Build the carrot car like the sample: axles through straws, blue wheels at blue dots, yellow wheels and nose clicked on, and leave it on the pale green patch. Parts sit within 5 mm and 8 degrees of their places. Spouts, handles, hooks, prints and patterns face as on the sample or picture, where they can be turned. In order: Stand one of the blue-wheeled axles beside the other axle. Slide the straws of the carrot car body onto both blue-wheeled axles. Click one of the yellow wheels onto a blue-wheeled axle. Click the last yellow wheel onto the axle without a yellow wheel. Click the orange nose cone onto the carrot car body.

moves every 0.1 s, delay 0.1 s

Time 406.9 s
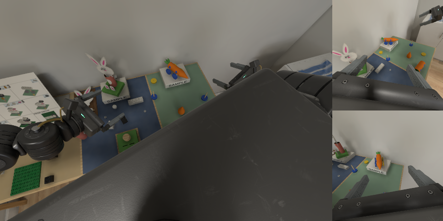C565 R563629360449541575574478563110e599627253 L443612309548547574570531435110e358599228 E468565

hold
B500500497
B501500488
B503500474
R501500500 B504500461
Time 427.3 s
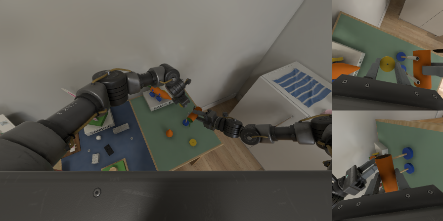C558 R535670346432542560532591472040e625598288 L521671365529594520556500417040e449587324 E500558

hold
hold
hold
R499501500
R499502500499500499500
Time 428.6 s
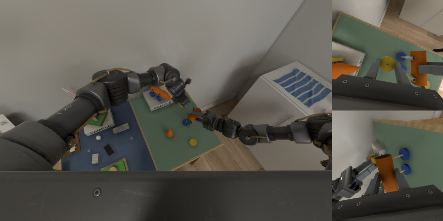C558 R535674346432544559533590471040e623599289 L521670365529594520556500417040e449587324 E500558

hold
R500502501
R499502501
R499502500
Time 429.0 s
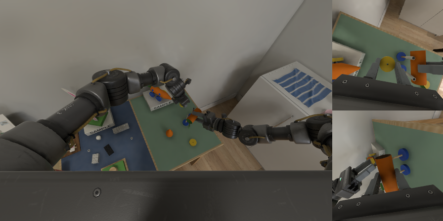C558 R535675346432544559533590471040e623599289 L521670365529594520556500417040e449587324 E500558

hold
hold
hold
R500509500
R500518500
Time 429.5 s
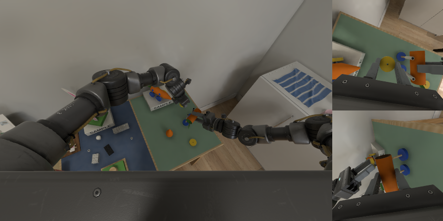C558 R535675346432544559533590471040e623600289 L521670365529594520556500417040e449587324 E500558

R500525500
R501524500 L501500499
R500519500 L509501494
R500512500 L519502488
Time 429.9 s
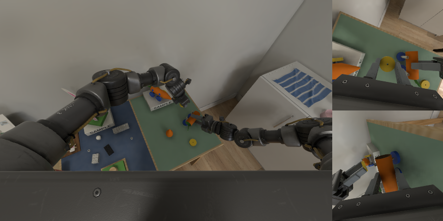C558 R535684346432544559533590471040e619605288 L521670365529594520556500417040e449587324 E500558

R500505500 L530503482
L536504479500499500500
L530506482
L519508488
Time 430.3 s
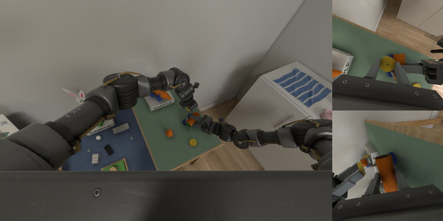C558 R535686346432544559533590471040e618607288 L533672358529594520557500418040e457588321 E500558

L507507495
L502505499
R499500500
R500500500501499500500 L500501500
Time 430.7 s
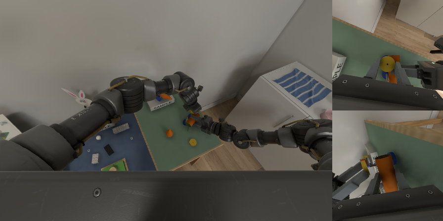C558 R535686346432544559533590471040e618607288 L536674356529594520557500418040e463589319 E500558

hold
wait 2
L500500500
L501502500500501499500
L502504500
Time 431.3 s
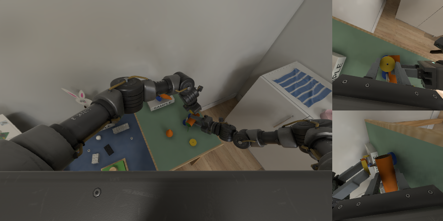C558 R535686346432543559533590472040e618607288 L536674356529594520557500418040e463589319 E500558

L501505500
L500505500
L499506500
L499506500
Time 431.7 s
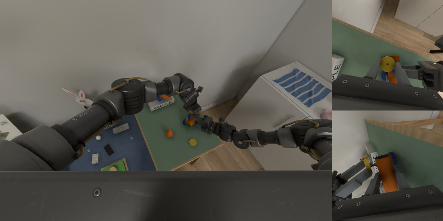C558 R535686346432543559533590472040e617607288 L536676356530593520556499417040e463590318 E500558

hold
L500501500
hold
hold
L500500500500500500510
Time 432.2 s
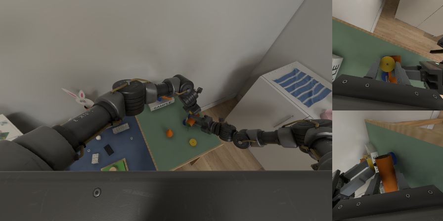C558 R535686346432543559533590472040e617607288 L536678356530593520556500417040e464591317 E500558

hold
hold
hold
L499496500
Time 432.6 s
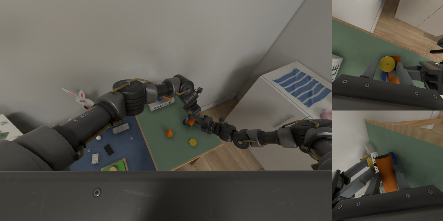C558 R535686346432543559533590472040e617607288 L537678356530593520556500417050e464591317 E500558

L499491500
L500490500500500500460
L501494500
L501499500
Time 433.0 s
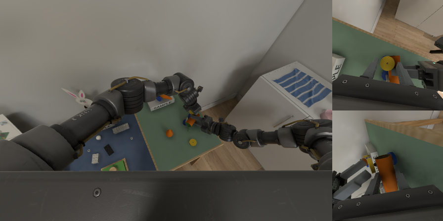C558 R535686346432543559533590472040e618607288 L536675356530593520556500417043e463590318 E500558

hold
L500502500
L500503500
L500506500
